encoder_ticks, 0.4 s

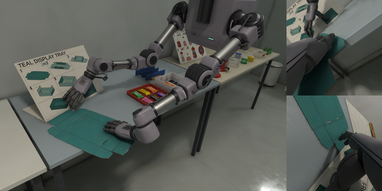R joints 38 -2 58 7 -57 -51, 706 -255 786, 22 -33 -92, 75 66 -6, 96, tips 17 -38 107, 29 132 105, 5 133 105, -19 133 102, -45 125 82. L joints 51 -2 21 58 -68 -99, 625 77 715, 10 -31 -95, -19 93 -32, 30, tips 56 -104 74, 30 -143 97, 5 -154 101, -20 -144 99, -44 -122 85. Torso joints 408. Base. Camera 997 718 1378, -52 -70 -49, -82 57 6
2484,2029,2709,2128,1395,1470,96,17,-38,107,29,132,105,5,133,105,-19,133,102,-45,125,82,2633,2029,2283,2712,1273,920,30,56,-104,74,30,-143,97,5,-154,101,-20,-144,99,-44,-122,85,408,0,0,2048

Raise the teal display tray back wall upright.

2477,2055,2705,2171,1400,1441,96,12,-38,106,29,132,105,5,133,105,-19,133,102,-45,125,82,2560,2010,2404,2599,1253,1017,15,56,-104,74,28,-124,113,5,-126,123,-19,-132,110,-44,-122,86,407,0,0,2048
